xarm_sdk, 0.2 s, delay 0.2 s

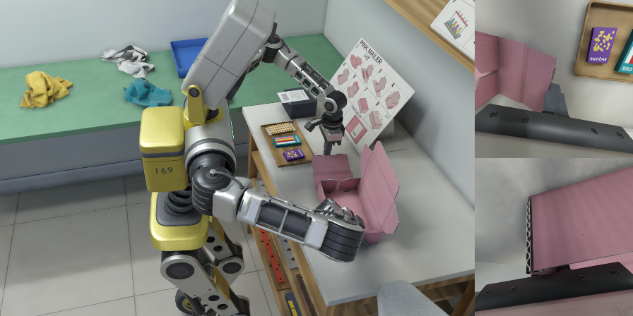R 497 -119 26, 64 9 -76, -1 99 11, 9. L 463 227 80, 0 -3 -100, -3 100 -3, 0. Base. Camera 33 -965 1121, 7 75 -66, 100 -9 0
right.set_servo_cartesian([496.8, -119.3, 25.8, 171.5, 39.5, 175.0])
right.set_gripper_position(71)
left.set_servo_cartesian([463.4, 227.5, 80.2, -178.3, 0.0, -178.4])
left.set_gripper_position(0)
base.move(0.0, 0.0, 0.0)

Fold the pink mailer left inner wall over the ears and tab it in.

right.set_servo_cartesian([496.7, -118.8, 18.8, 175.0, 40.3, 177.0])
right.set_gripper_position(37)
left.set_servo_cartesian([464.7, 182.4, 118.2, -171.7, -0.3, -178.4])
left.set_gripper_position(3)
base.move(0.0, -0.1, 0.0)
